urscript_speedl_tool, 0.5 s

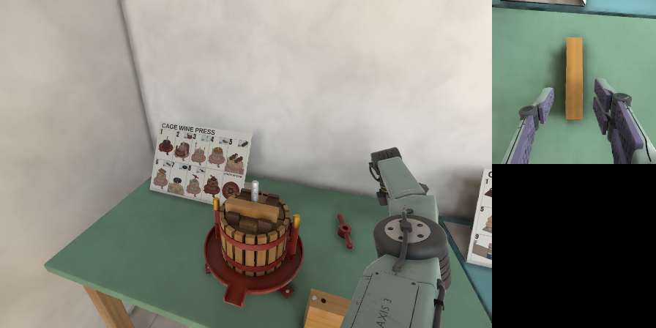R 507 551 550, 42 90 -11, -24 0 -97, 52. Base. Camera 615, 0 51 86, 100 0 0

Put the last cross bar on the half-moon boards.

speedl(in_tool([-0.008, 0.001, 0.056, 0.00, 0.00, 0.00]), a=5)
rq_move(164)
set_base([0.000, 0.000, 0.000])
